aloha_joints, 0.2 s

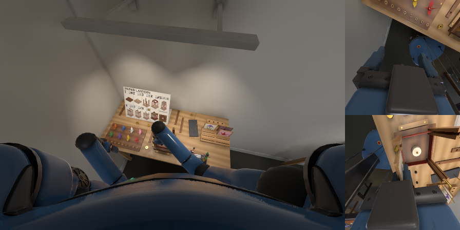R joints -45 10 94 0 -104 -32, 373 77 181, 0 0 -100, 97 -22 0, 8. L joints 40 -13 131 0 -112 -40, 292 396 254, 9 8 -99, 0 -100 -8, 94. Torso joints 839. Base. Camera 99 0 965, 54 0 -84, 0 -100 0
[0.702, -0.221, 2.295, -0.003, -1.957, -0.705, 1.00, -0.784, 0.169, 1.638, 0.001, -1.812, -0.561, 0.08, 0.839, 0.000, 0.000, 0.000]

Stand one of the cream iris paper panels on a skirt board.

[0.702, -0.221, 2.295, -0.003, -1.957, -0.705, 1.00, -0.784, 0.159, 1.539, 0.001, -1.698, -0.561, 0.00, 0.839, 0.000, 0.000, 0.000]
